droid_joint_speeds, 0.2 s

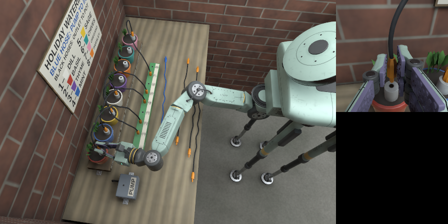R joints -2 111 -96 73 -147 83 88, 930 349 183, 97 -14 -18, -15 -99 0, 14. Torso joints 490. Base. Camera 601 621 1131, 6 -45 -89, -99 -13 0

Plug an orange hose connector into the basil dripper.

[0.00, 0.00, -0.01, 0.00, -0.01, -0.01, 0.00, 1.00, 0.000, 0.000, 0.000, 0.00]
